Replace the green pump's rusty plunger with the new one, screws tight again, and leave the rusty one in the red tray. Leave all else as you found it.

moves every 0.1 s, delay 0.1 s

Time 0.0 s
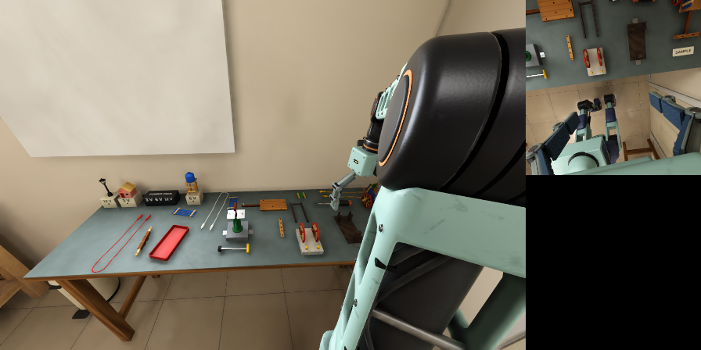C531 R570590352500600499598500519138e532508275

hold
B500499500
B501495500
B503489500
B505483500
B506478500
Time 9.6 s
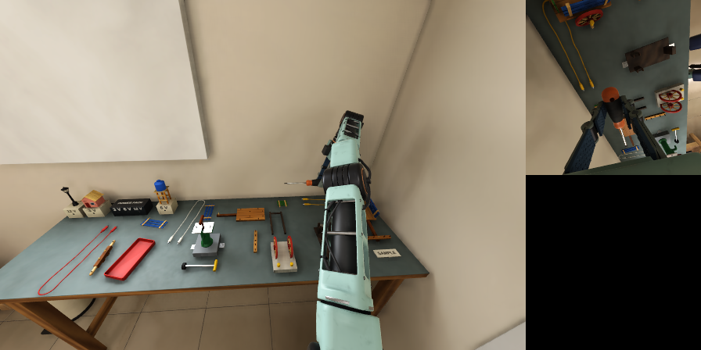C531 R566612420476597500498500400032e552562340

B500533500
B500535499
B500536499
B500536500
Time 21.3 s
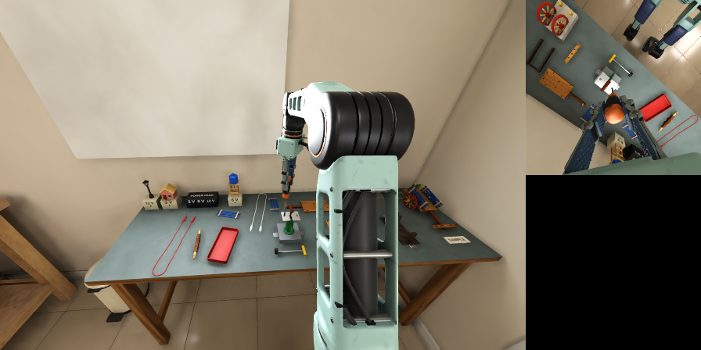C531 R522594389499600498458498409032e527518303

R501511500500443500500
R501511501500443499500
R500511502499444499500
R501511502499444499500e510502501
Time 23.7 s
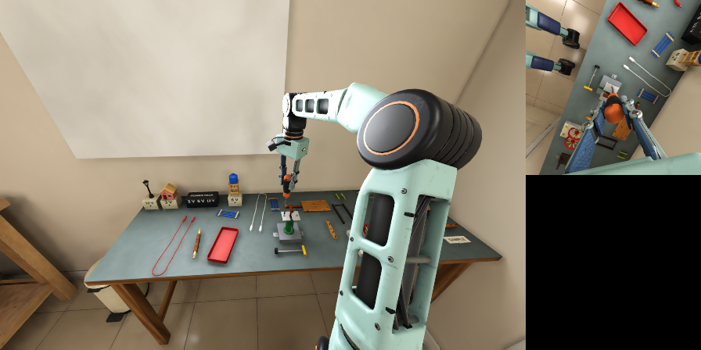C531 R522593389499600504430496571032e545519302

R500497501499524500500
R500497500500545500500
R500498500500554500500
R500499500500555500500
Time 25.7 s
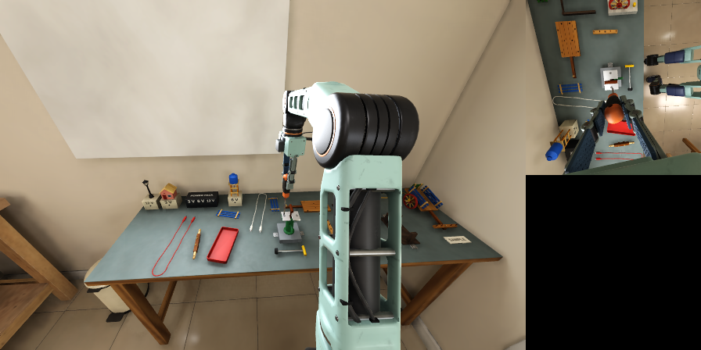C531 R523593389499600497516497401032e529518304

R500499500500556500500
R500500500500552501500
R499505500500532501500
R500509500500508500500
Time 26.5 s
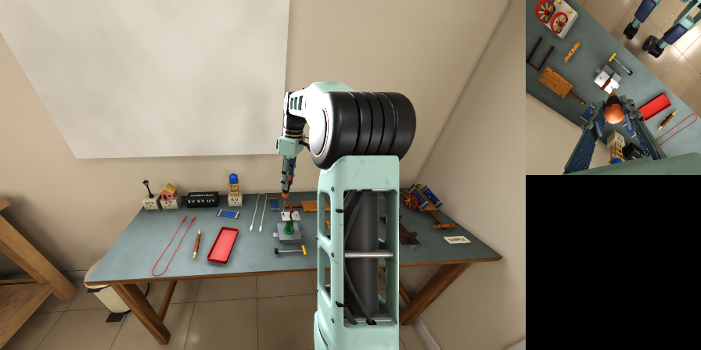C531 R522594389498600499458498409032e528518303

R501506500499443499500
R501506499499442499500
R502506499499442498500
R502506499499442498500
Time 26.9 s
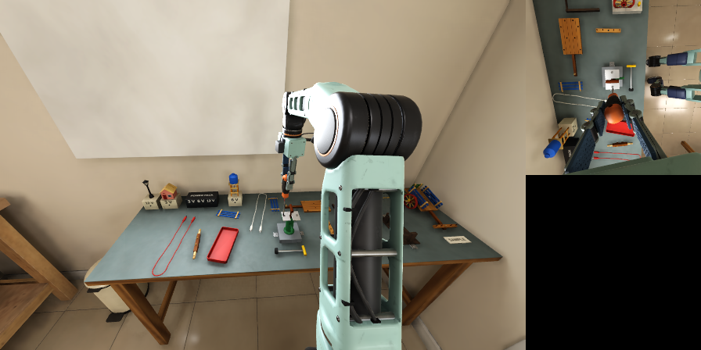C531 R522593390499600498540499409032e530518304

R502506499499442498500
R502506499499443497500e509502503
R503506500499443497500
R503506500499443497500
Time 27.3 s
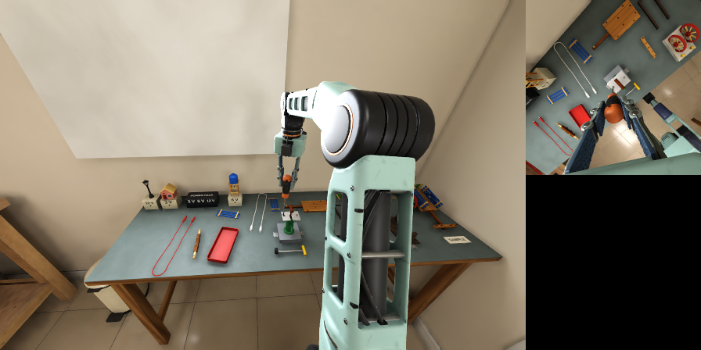C531 R522593389501600500596499471032e533518303

R503506500499443497500
R503506500500442497500
R503506500500443497500
R503506501500443497500
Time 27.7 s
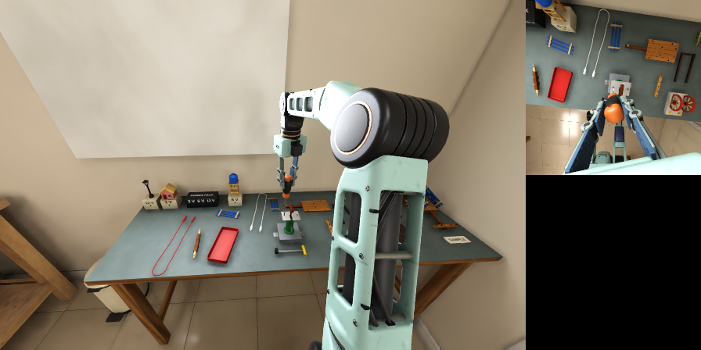C531 R522593389501600501584499554032e537518303

R503505502501443497500
R503505502501443498500
R501504501501443498500e512501499
R501503501501442498500
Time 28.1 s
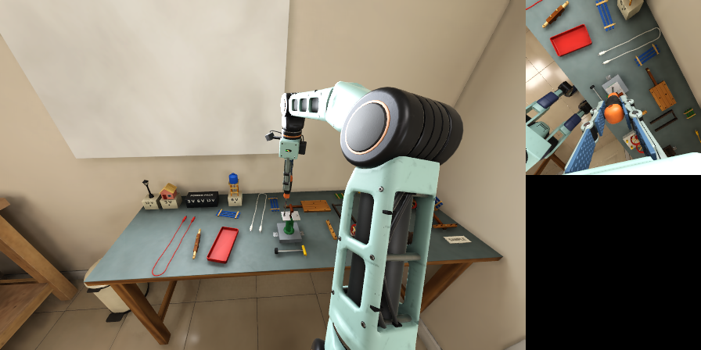C531 R522594389500600502516498599032e540518302

R501503501501442499500
R501502501501447500500
R500502501501467500500
R500502501501488500500
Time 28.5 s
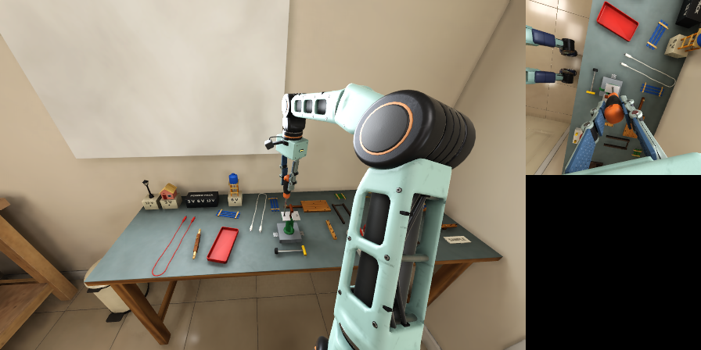C531 R523594389499600502437498578032e545520303

hold
hold
R500499501500499500500
R500496501499503500500
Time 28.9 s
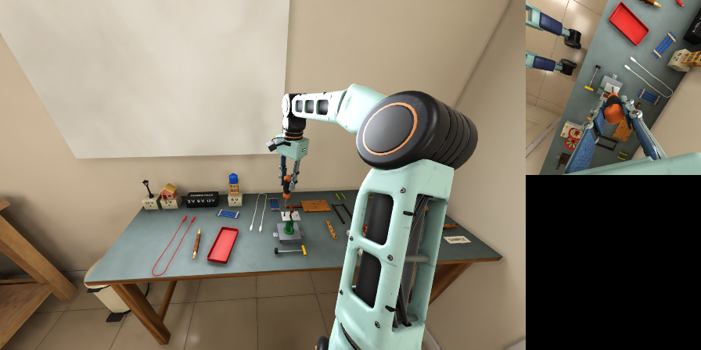C531 R523594389499600502429498571032e546520303

R500495501500524500500
R500497500500545500500
R499499499500554501500
R500500500500556500500
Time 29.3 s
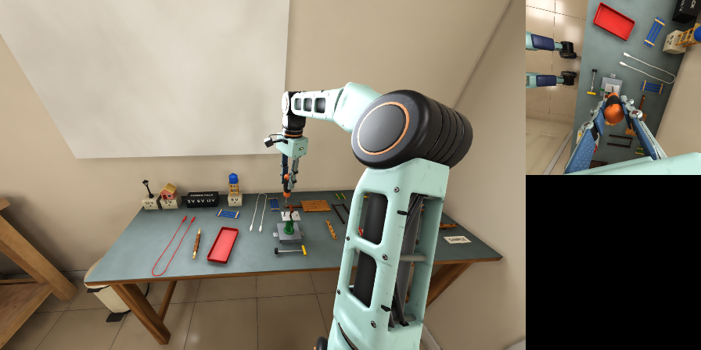C531 R523593389500600502458498591032e543519303

R501499500500556500500
R500499500500556501500
R500500500500556501500
R500500500499556500500e495501503
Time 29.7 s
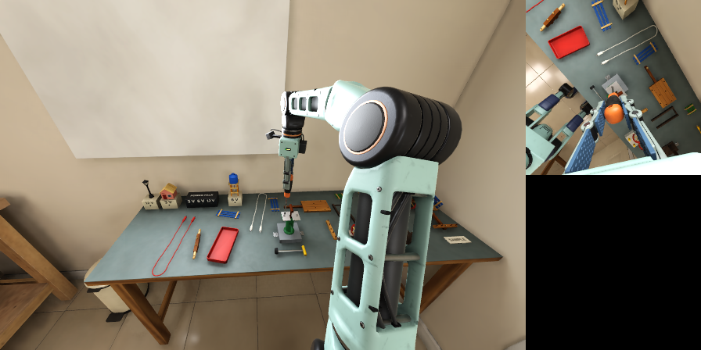C531 R523593389501600502541498591032e539518302

R500500500499556500500
R501500500500556501500
R500499500500556501500
R499499500500556500500
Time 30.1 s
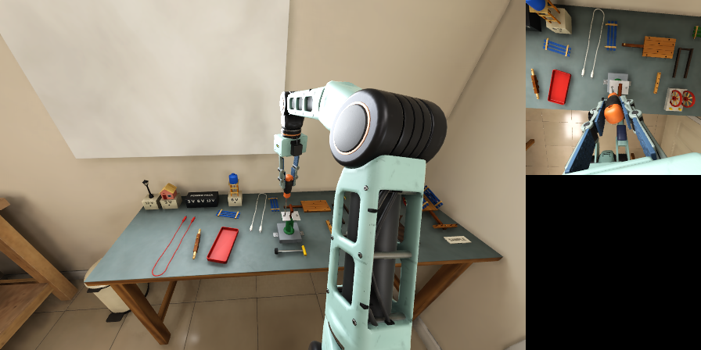C531 R523593389502600500596498529032e536518303

R500500500500556500500
R500500500500556500500
R501500500500556501500
R500500500500556501500
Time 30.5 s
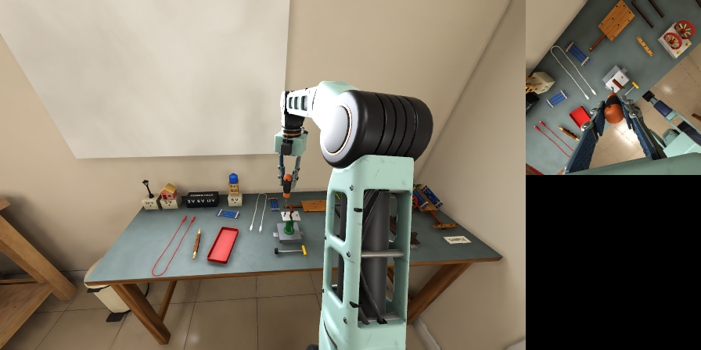C531 R523593389502600498585498447032e532518303

R500500500500556500500
R499500500500556500500
R499500500500556500500
R501499500500557500500e497499498
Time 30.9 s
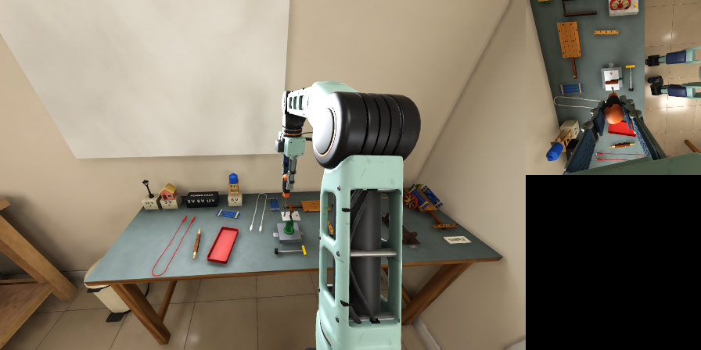C531 R522593389500600498516498401032e529518303

R500499500500556501500
R500501500500552501500
R500505500500532500500
R500508500500507500500
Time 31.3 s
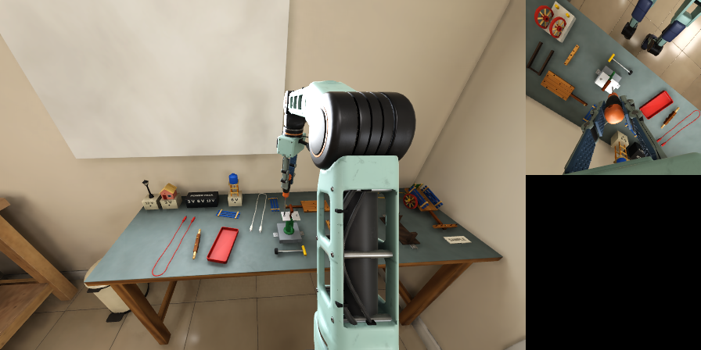C531 R522593389498600499437498422032e527518303

R500506500500478500500
R500504500500455499500
R500504500499445499500
R501504500499443500500
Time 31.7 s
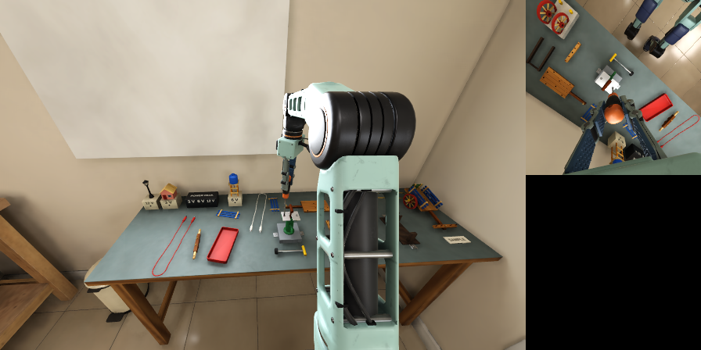C531 R522594389499600499458499409032e528518303

R501504500499443500500
R501504499500442499500
R500504499500442499500
R501504500499443499500e510502502
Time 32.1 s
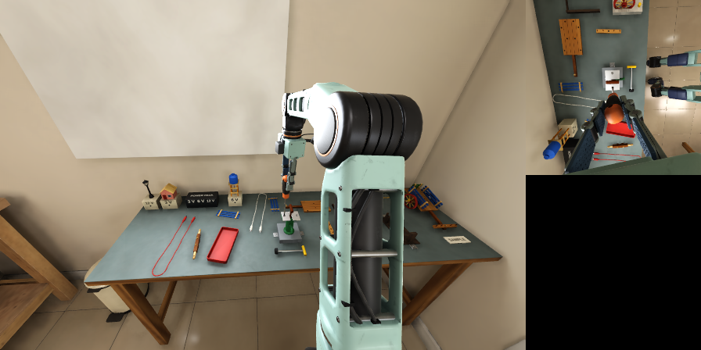C531 R522594389500600499540499409032e530518303

R501504501499443499500
R501504500499442499500
R501504500500443499500
R501504500500443499500
